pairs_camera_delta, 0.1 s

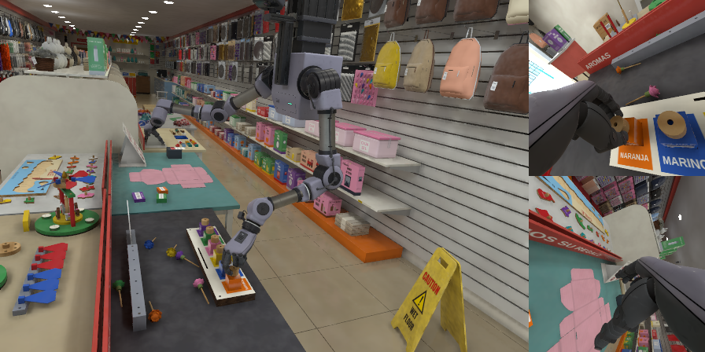R -625 -213 2004, 9 63 77, -85 -36 39, 96, tips 15 -12 123, 26 105 124, 5 106 125, -16 106 122, -40 102 103. L -106 314 1193, -7 96 28, 65 -17 74, 25, tips 15 -26 124, 22 -65 125, 5 -67 125, -12 -43 56, -28 -40 51. Base. Camera 745, 8 -96 -28

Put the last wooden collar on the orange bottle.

R: position x=+0 y=+0 z=+0 rotation rx=+0.0 ry=+0.0 rz=+0.0 | L: position x=+1 y=+1 z=+1 rotation rx=-1.7 ry=+24.0 rz=+7.8 grip=-15 thumb thumb_x=+1 thumb_y=-19 thumb_z=-5 index index_x=+0 index_y=+8 index_z=-2 middle middle_x=+0 middle_y=+11 middle_z=-4 ring ring_x=+0 ring_y=+0 ring_z=+0 little little_x=+0 little_y=+0 little_z=+0 | base forward=+0 left=+0 turn_left=+0.0
